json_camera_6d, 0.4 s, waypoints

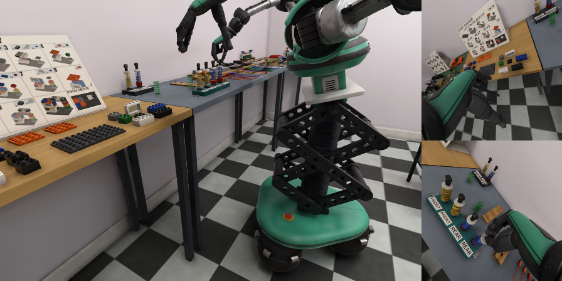R 47 -410 1168, 3 91 41, -99 -3 13, 3, tips 15 37 124, 24 55 125, 6 56 126, -10 40 61, -21 40 55. L -11 -241 586, 4 91 41, 99 0 -11, 96, tips 15 12 123, 21 -106 124, 4 -106 125, -13 -107 122, -28 -104 102. Base. Camera 1042, -3 -91 -41
{"right": {"position": [0.047, -0.410, 1.168], "rotation": [-0.135, 0.413, -0.901, -0.991, -0.032, 0.133], "gripper": 0.003, "thumb": [0.015, 0.037, 0.124], "index": [0.024, 0.055, 0.125], "middle": [0.006, 0.056, 0.126], "ring": [-0.010, 0.040, 0.061], "little": [-0.021, 0.040, 0.055]}, "left": {"position": [-0.011, -0.241, 0.586], "rotation": [0.097, -0.412, 0.906, 0.994, 0.003, -0.105], "gripper": 0.096, "thumb": [0.015, 0.012, 0.123], "index": [0.021, -0.106, 0.124], "middle": [0.004, -0.106, 0.125], "ring": [-0.013, -0.107, 0.122], "little": [-0.028, -0.104, 0.102]}, "base": [0.000, 0.000, 0.000]}

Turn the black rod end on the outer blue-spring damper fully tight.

{"right": {"position": [0.045, -0.410, 1.168], "rotation": [-0.837, 0.246, -0.489, -0.547, -0.334, 0.767], "gripper": 0.000, "thumb": [0.017, 0.048, 0.121], "index": [0.022, 0.049, 0.124], "middle": [0.006, 0.048, 0.123], "ring": [-0.010, 0.040, 0.058], "little": [-0.021, 0.040, 0.053]}, "left": {"position": [-0.011, -0.241, 0.585], "rotation": [0.097, -0.416, 0.904, 0.995, 0.013, -0.101], "gripper": 0.096, "thumb": [0.015, 0.012, 0.123], "index": [0.021, -0.106, 0.124], "middle": [0.004, -0.106, 0.125], "ring": [-0.013, -0.107, 0.122], "little": [-0.028, -0.104, 0.102]}, "base": [0.000, 0.000, 0.000]}
